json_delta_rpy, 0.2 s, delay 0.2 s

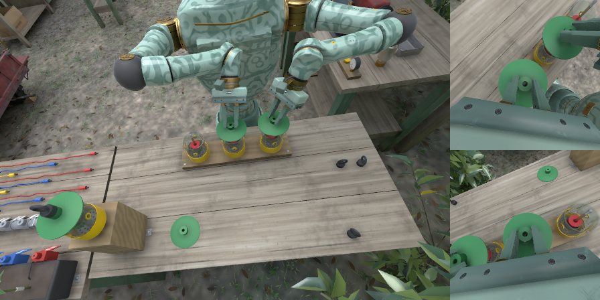R 430 -50 1013, 64 -11 -76, -17 -98 0, 27. L 431 102 1014, 23 -41 -88, -87 -50 0, 27. Base. Camera 870 -33 1581, -51 -7 -86, 8 99 -12

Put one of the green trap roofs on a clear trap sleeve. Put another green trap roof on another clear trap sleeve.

{"right": {"position": {"x": 0.4, "y": -0.5, "z": -11.5}, "grip": 0.21}, "left": {"position": {"x": 0.7, "y": -0.5, "z": -11.0}, "grip": 0.21}}
